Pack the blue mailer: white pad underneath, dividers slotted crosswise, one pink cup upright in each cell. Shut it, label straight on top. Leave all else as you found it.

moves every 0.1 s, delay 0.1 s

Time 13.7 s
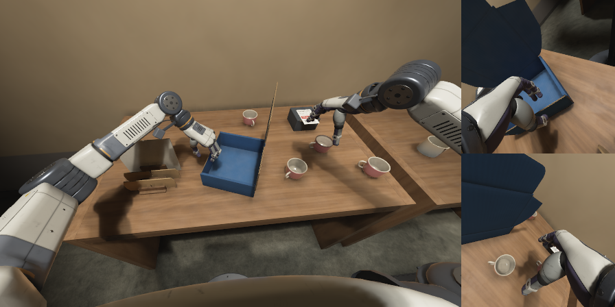C549 R571590352500600500463500593096t515488623i521606624m504606625r487607622l472604602e633565270 L474623351500600500403500526040t515481624i524426625m506426625r490460566l478461560e403585297

L499520499
L500523499
L500522500
L500516500
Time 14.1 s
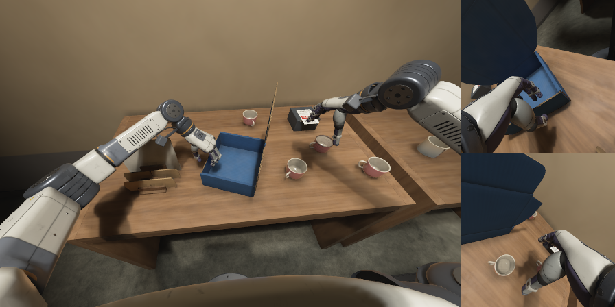C549 R571590352500600500463500593096t515488623i521606624m504606625r487607622l472604602e633565270 L474631350500600499403500526040t515481624i524426625m506426625r490460566l478461560e404589296

L500509500
hold
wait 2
Lt500495500i500505500m500505500
hold
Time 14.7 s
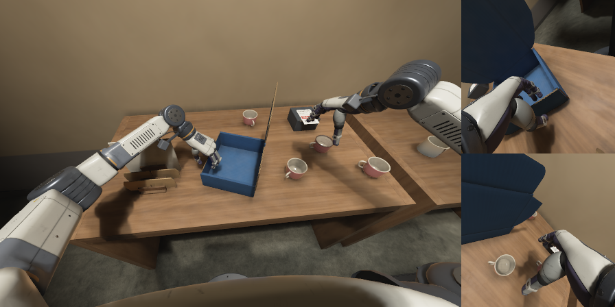C549 R571590352500600500463500593096t515488623i521606624m504606625r487607622l472604602e633565270 L474634350500600500403500526040t515481624i524426625m506426625r490460566l478461560e404590295

Lt500495500i500505500m500505500
Lt500496500i500505500m500505500
Lt500496500i500505500m500505500
Lt500496500i500505500m500505500
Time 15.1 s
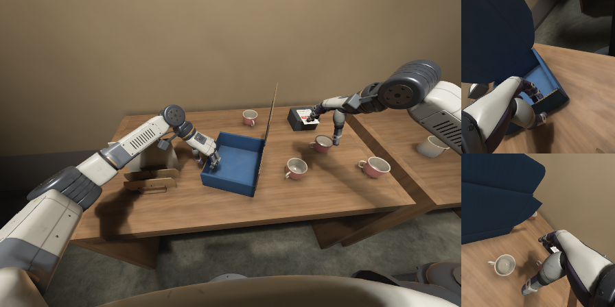C549 R571590352500600500463500593096t515488623i521606624m504606625r487607622l472604602e633565270 L474634350500600500403500526026t515474624i524433626m506433625r490460566l478461560e404590295

Lt500496500i500505500m500505500
Lt500496500i500505500m500505500
Lt500496500i500506500m500505500
Lt499496500i500506500m500505500
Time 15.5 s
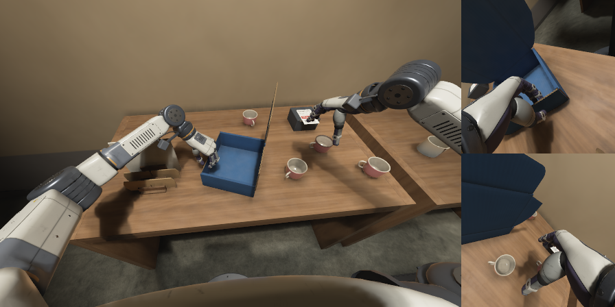C549 R571590352500600500463500593096t515488623i521606624m504606625r487607622l472604602e633565270 L474634350500600500403500526015t516469624i524440626m506440625r490460566l478461560e404590295

Lt499496500i500506500m500505500
Lt500495500i500506500m500505500
Lt500495500i500501500m500505500
Lt500495500i500499499m500505500
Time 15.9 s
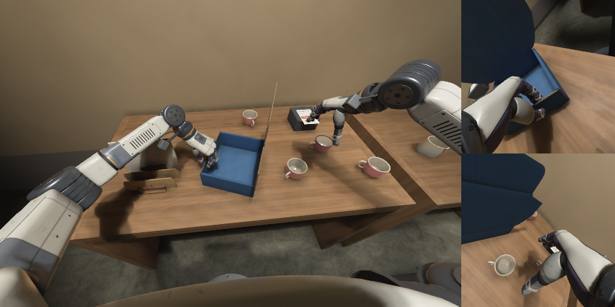C549 R571590352500600500463500593096t515488623i521606624m504606625r487607622l472604602e633565270 L474634350500600500403500526003t515464624i524446626m506446626r490460566l478461560e404590295

L500500499500498500500t500495500m500501500
L500500498500496500500t501490497i499507498m500505497r500500499l501499499
L500501496500490500500t502480491i497513496m499510494r500500497l501499498e489500494
L500501493500484500500t503473486i496516494m499515491l501500497
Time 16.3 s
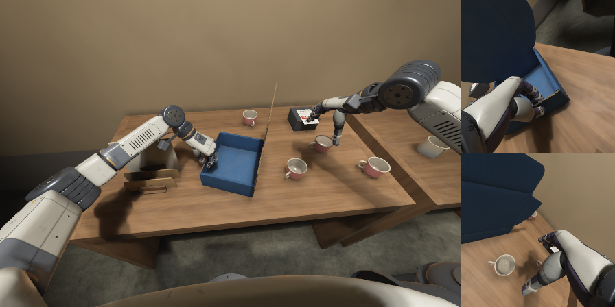C549 R571590352500600500463500593096t515488623i521606624m504606625r487607622l472604602e633565270 L474634350500600500402500522000t515461625i524448625m506447626r490460565l479461559e402590294

L499500490500478500500i497513495r500500497l501500497
L500500486500474500500t505473488r500500497
L502500484500472500500r500500497l500500498
L504500482500470500500i497508496m503515492r500500497l500500498
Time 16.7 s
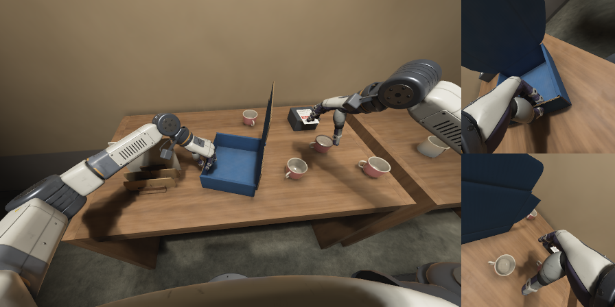C549 R571590352500600500463500593096t515488623i521606624m504606625r487607622l472604602e633565270 L474634346500600500400500490000t512462624i524452624m502447625r490460561l479461555e393592287

L506500482500470500500
L508500482500470500500t508471487i497509496r500499497l500499498
L512500484500471500500
L515500486500470500500
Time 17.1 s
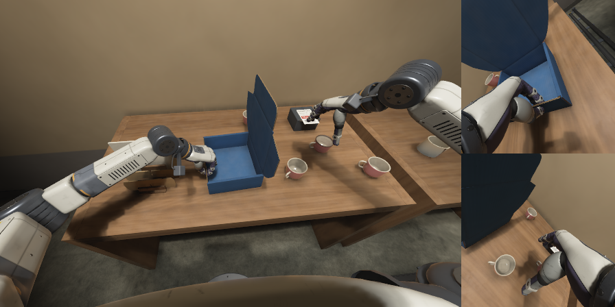C549 R571590352500600500463500593096t515488623i521606624m504606625r487607622l472604602e633565270 L477634338500600500413500451000t513461624i523451625m506447626r490459558l479460553e389595281

L518500489500470500500t507473487i497510495r499499499l500499499
L520500492500470500500
L522500495500471500500
L524500498500471500500r500499499l500499499
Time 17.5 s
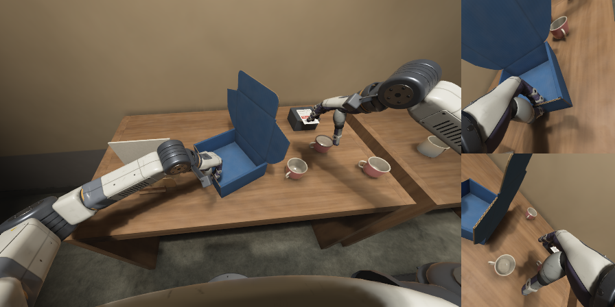C549 R571590352500600500463500593096t515488623i521606624m504606625r487607622l472604602e633565270 L484634334500600500440500420000t513461624i523451625m506447626r490458557l478459552e397602281

L526500501500470500500
L527500505500470500500
L525500509500470500500e547512515
L521500513500470500500
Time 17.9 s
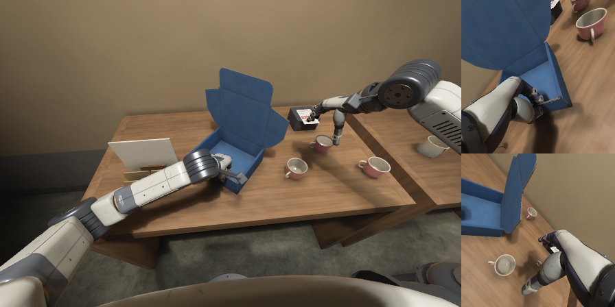C549 R571590352500600500463500593096t515488623i521606624m504606625r487607622l472604602e633565270 L495634335501600500477500403000t513461624i523451625m506447626r490458556l478458551e415609287

L515500515500472500500
L508500516500476500500
L502500515500482500500t508473487m498516490r500499500
L499500511500488501500
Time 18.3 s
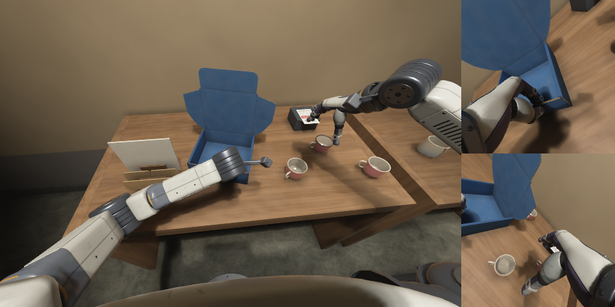C549 R571590352500600500463500593096t515488623i521606624m504606625r487607622l472604602e633565270 L500633341501600500513500401000t513461624i524451625m506447626r490457556l478458551e428611290

L499500506500493501500
hold
hold
hold
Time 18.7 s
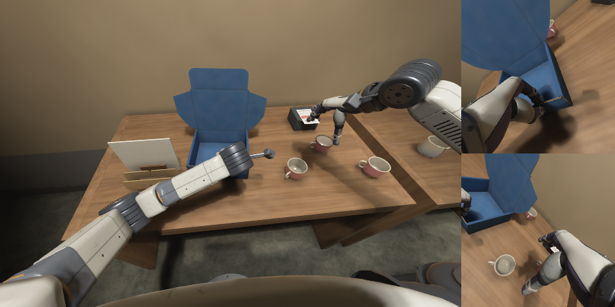C549 R571590352500600500463500593096t515488623i521606624m504606625r487607622l472604602e633565270 L500633343500600500522500402000t515461624i524451625m509447625r490457556l478458551e431611291

L505500503500503500500
L511500506500506500500
L515500507500508500500
L515500507500507499500
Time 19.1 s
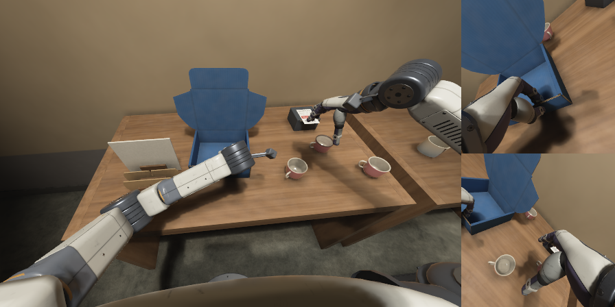C549 R571590352500600500463500593096t515488623i521606624m504606625r487607622l472604602e633565270 L503633345500600500515500401000t516461624i524450625m509448625r490457556l478458551e432610292

L509500504500505499500
L503500502500502500500
hold
hold
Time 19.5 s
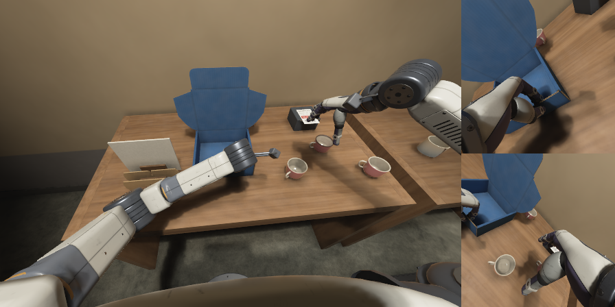C549 R571590352500600500463500593096t515488623i521606624m504606625r487607622l472604602e633565270 L506633347500600500511500401000t516461624i524449625m508449625r490457556l478458551e433609292

hold
R497502500500497500500 Lt503486495i498507498m498508496
R492504499500493500500 L500499499t501500500i500501500m500501500
R483509499500487500500 Lt500502500i500498500m500498500
R477512498500481500500 L500499500t500503500i500495500m500496500
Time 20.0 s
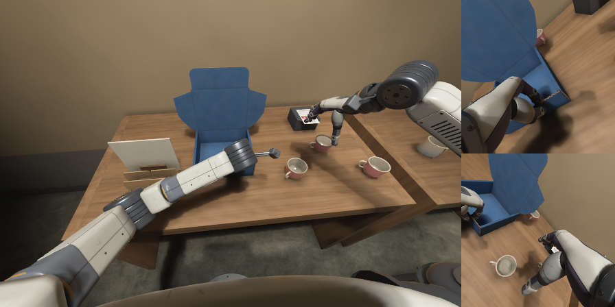C549 R567591351500600500455500589096t515488623i521606624m504606625r487607622l472604602e632567272 L506633346500600500511500401001t517464624i524448626m509448625r490457556l478458551e433609293

R473514498500478501500 L500499500t499509500i501488500m501487500r500501502l500501501
R474513498499478501500 Lt499520500i500480500m500479500r500500504l501502505
R480510498499483500500 L500499500t499515500i500482500m498483500r500501504l500501503
R487506499500489500500 L500498500t499508500i499490500r500503504l501502503
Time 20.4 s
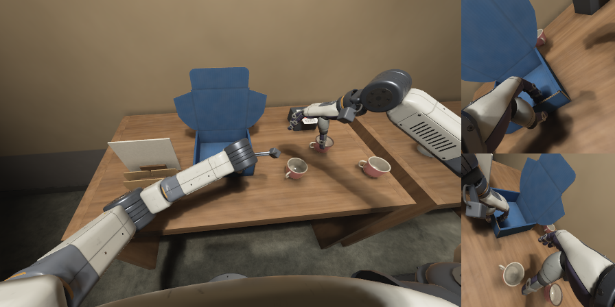C549 R557596350500600499431500573096t515488623i521606624m504606625r487607622l472604602e629572277 L506633346500600500511500401036t515480625i524429626m509428625r490457560l478460554e433609292

R494503499 L500493500r500502504l501502503e499495504
R498501499500498500500 L500486500m499499500r500501505
L498475501m499500500
L493467501500501500500l500500502
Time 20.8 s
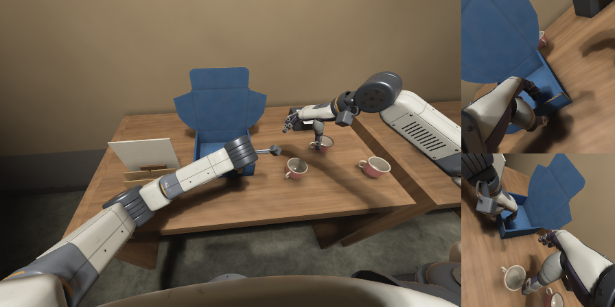C549 R556597350500600500428500569096t515488623i521606624m504606625r487607622l472604602e628573278 L505627347500600500511500401041t515481625i524426626m507425625r490460565l479462557e433607295

L478465503500502500500e479481511
L462469505501504500500e455469513
L449474507501505500500l500499501e442468506
L443477508500506500500e442476495
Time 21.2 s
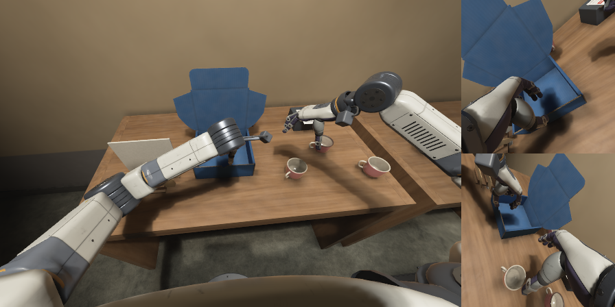C549 R556597350500600500428500569096t515488623i521606624m504606625r487607622l472604602e628573278 L492615348500600502506502400041t515481625i524426626m506426625r490460566l479461559e419596299

L442478508500506499500e446484486
L442477508500506499500e449486482
L442478507501506500500e452486479
L442479507501506500500e456485477
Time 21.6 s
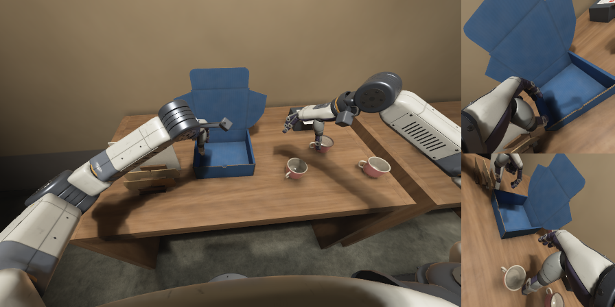C549 R556597350500600500428500569096t515488623i521606624m504606625r487607622l472604602e628573278 L468606351501600502498502400041t515481625i524426626m506426625r490460566l478461560e398590292

L442480507501504500500e459485475
L441481506500502500500e461484473
L441485502499499500500e466486472
L440489499499495500500e471494470
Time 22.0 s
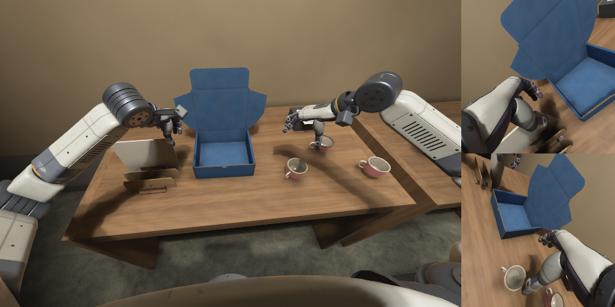C549 R556597350500600500428500569096t515488623i521606624m504606625r487607622l472604602e628573278 L444598353501600502494502400041t515481625i524426626m506426625r490460566l478461560e382584281

L440494496499490501500
L443500495498488501500
L457513495498490501500
L474525497499494500500
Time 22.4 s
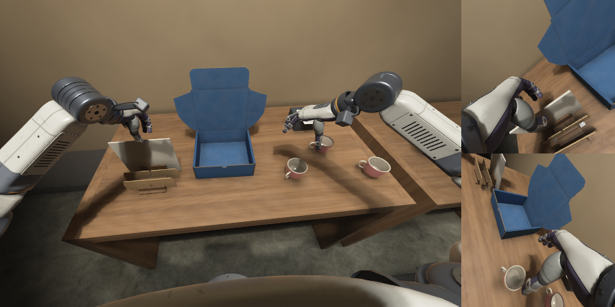C549 R556597350500600500428500569096t515488623i521606624m504606625r487607622l472604602e628573278 L422598351501600500508500400041t515481625i524426626m506426625r490460566l478461560e373582269

L489528499500497500500
L497522500
L500512500
hold
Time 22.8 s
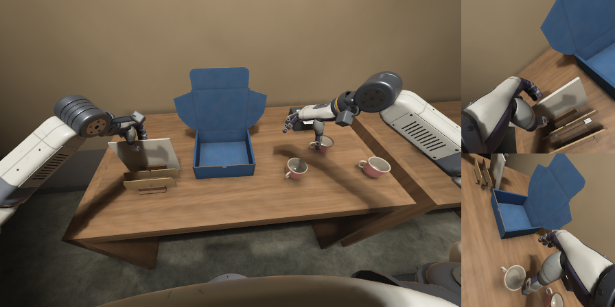C549 R556597350500600500428500569096t515488623i521606624m504606625r487607622l472604602e628573278 L419607351501600500511500401041t515481625i524426626m506426625r490460566l478461560e372585264

L500501500
hold
hold
Lt500494500i500506500m500505500
hold
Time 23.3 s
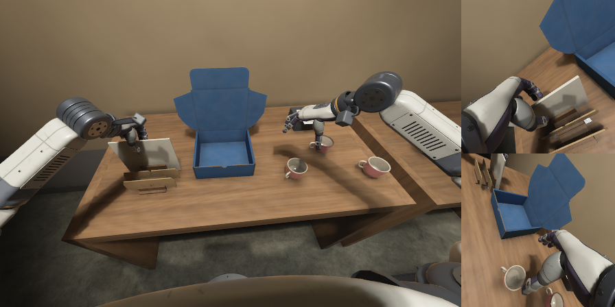C549 R556597350500600500428500569096t515488623i521606624m504606625r487607622l472604602e628573278 L419607351501600500511500401038t515480625i524428626m506427625r490460566l478461560e372585264

Lt500494500i500506500m500505500
Lt500495500i500506500m500505500
Lt500495500i500506500m500505500
Lt500495500i500506500m500505500
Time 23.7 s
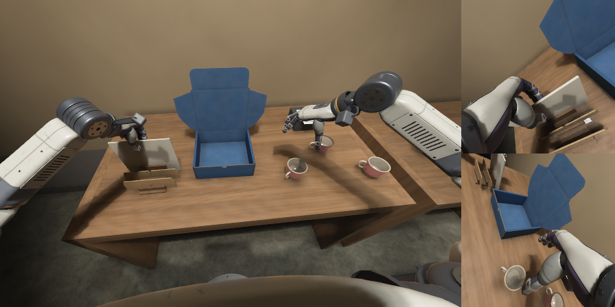C549 R556597350500600500428500569096t515488623i521606624m504606625r487607622l472604602e628573278 L419607351501600500511500401023t515472625i524436626m506434625r490460566l478461560e372585264

Lt500495500i500506500m500505500
Lt500495500i500506500m500505500
Lt500495500i500507500m500505500
Lt500495500i500507500m500505500
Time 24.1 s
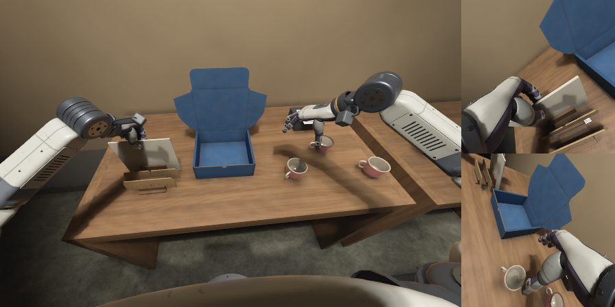C549 R556597350500600500428500569096t515488623i521606624m504606625r487607622l472604602e628573278 L419607351501600500511500401010t515466625i524444626m506440625r490460566l478461560e372585264

Lt500495500i500506499m500505500
Lt500494500m500505500
Lt500499499i499502499m500505500
Lt500496499i499503499m500501500
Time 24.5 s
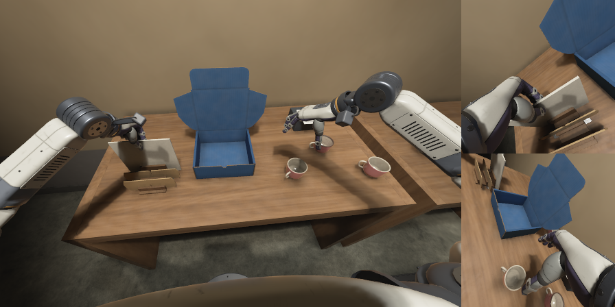C549 R556597350500600500428500569096t515488623i521606624m504606625r487607622l472604602e628573278 L419607351501600500511500401003t515464625i525447626m506446626r490460566l478461560e372585264

Lt500490497i498506498m500502498r500500499l500500499
Lt501484495i498508497m500504497r500500497l501500497
Lt502482493i497510496m499506496
Li497511496m499506497r500500497l501499497
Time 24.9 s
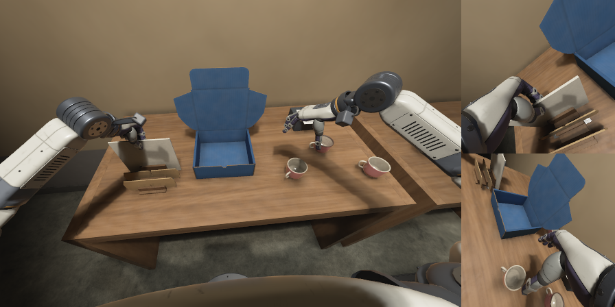C549 R556597350500600500428500569096t515488623i521606624m504606625r487607622l472604602e628573278 L419607351501600500511500401000t515462625i524447626m506446625r490460563l479461557e372585264

L500495500r500500497
L500488500l500500498
L500474500t502483494r500500497l500500498
L501458500
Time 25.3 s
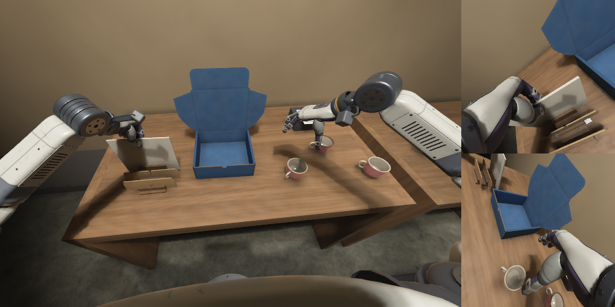C549 R556597350500600500428500569096t515488623i521606624m504606625r487607622l472604602e628573278 L419603351501600500511500401000t515462624i524447626m506447624r490460560l479460554e372584266

L506448502r500499497l500499498
L517447505501500501500
L532461509503501501500
L548479514505501501500r499499499l500499498e526494537
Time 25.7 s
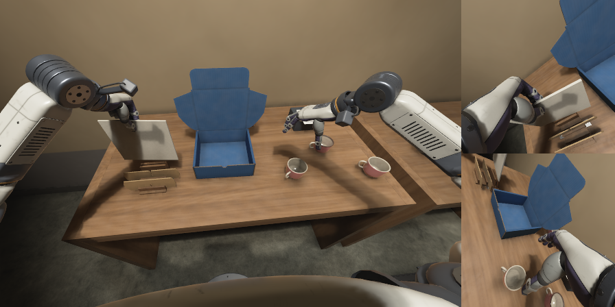C549 R556597350500600500428500569096t515488623i521606624m504606625r487607622l472604602e628573278 L426583353500600503510503401000t514462624i524448626m506446625r490459557l478459552e377578278

L557496517506501500500
L560502517506501500500
L560503517507501500500r500499499
L560502517507501500500
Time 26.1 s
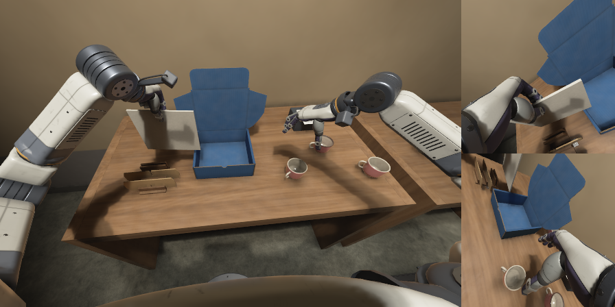C549 R556597350500600500428500569096t515488623i521606624m504606625r487607622l472604602e628573278 L449582360499599511509511401000t514462624i524448626m506446625r490458556l478458551e391579292

L560502517507501500500
L560502517507501500500e543499526
L559503517507501500500e542497523
L557502517507501500500
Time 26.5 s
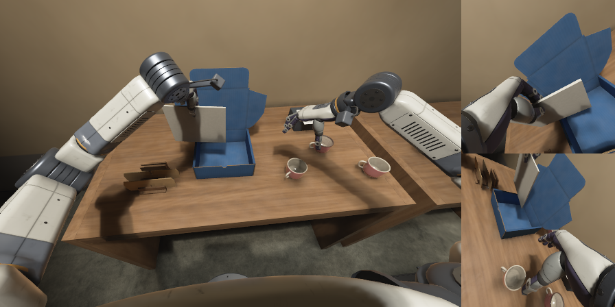C549 R556597350500600500428500569096t515488623i521606624m504606625r487607622l472604602e628573278 L473583368499598520508520402000t514462624i524448626m506446625r490458556l478458551e408579303

L547502514505501500500
L533501509504501500500
L517501505
R499500500
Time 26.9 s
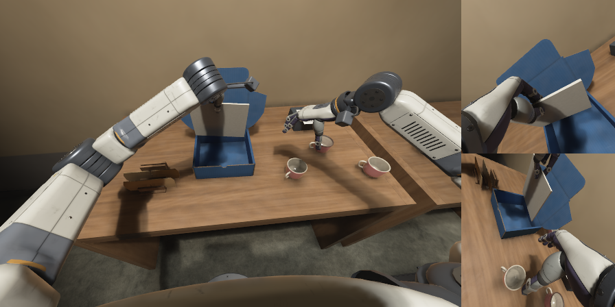C549 R556597350500600500428500569096t515488623i521606624m504606625r487607622l472604602e628573278 L488584372499597526506526404000t514462624i524448626m506446625r490458556l478458551e419578307

L501500500
hold
hold
L500505503501496499500
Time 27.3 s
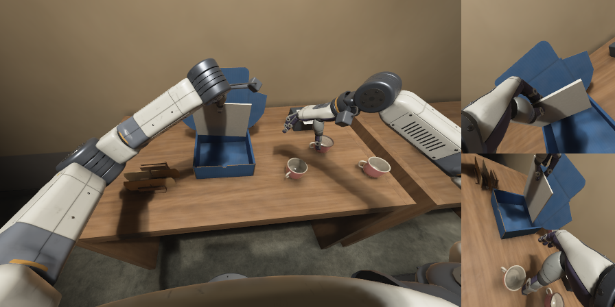C549 R556597350500600500428500569096t515488623i521606624m504606625r487607622l472604602e628573278 L489584372499597526506526404000t514462624i524448626m506446625r490458556l478458551e420578307

L500512507503493497500
L500525511505493497500
L499535513508495498500
L499542507511497500500e492524488
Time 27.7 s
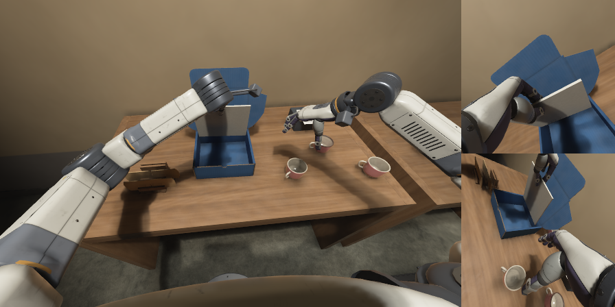C549 R556597350500600500428500569096t515488623i521606624m504606625r487607622l472604602e628573278 L488592376500595532515532406000t514462624i524448626m506446625r490458556l478458551e421584305

L499544499515499501500
L501542488518500501500
L501541480520500501500
L502538475522500501500e489531475
